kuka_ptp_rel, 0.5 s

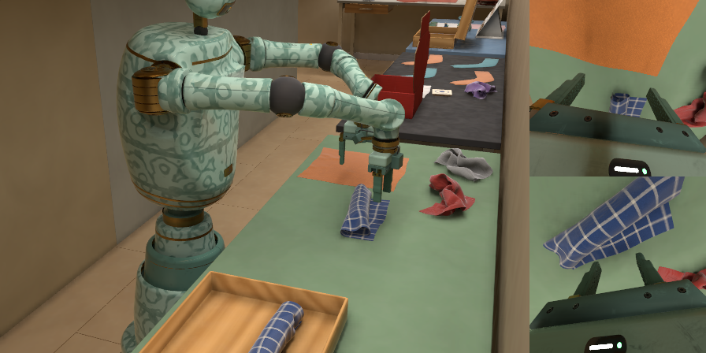R joints 102 -5 -117 47 -94 85 -146, 596 1 877, 1 0 -100, 18 98 1, 62. L joints 95 40 -98 99 114 -96 -3, 503 189 882, 0 0 -100, 100 -3 0, 110. Torso joints 288. Base. Camera 805 -1463 1512, -32 87 -38, 94 34 0

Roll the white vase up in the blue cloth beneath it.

R: PTP_REL {A1 1.91, A2 5.06, A3 1.84, A4 10.48, A5 -1.57, A6 -4.83, A7 24.29}
L: PTP_REL {A1 0.02, A2 0.00, A3 -0.01, A4 0.04, A5 0.00, A6 -0.01, A7 0.05}
